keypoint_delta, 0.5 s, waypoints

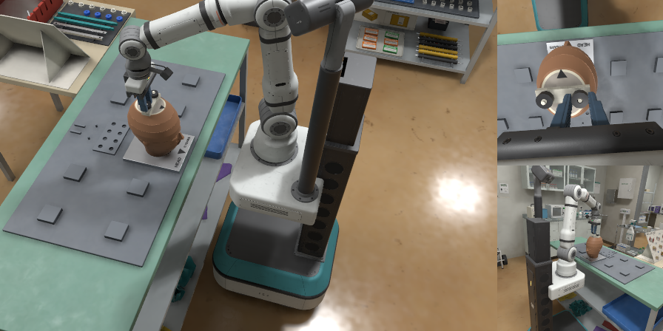R -277 1031 1019, 1 100 0, -24 0 -97, 25. Base. Camera 1293, 2 79 61, 100 -3 0

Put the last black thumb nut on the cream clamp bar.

R500500500510500484489501515 B500500500
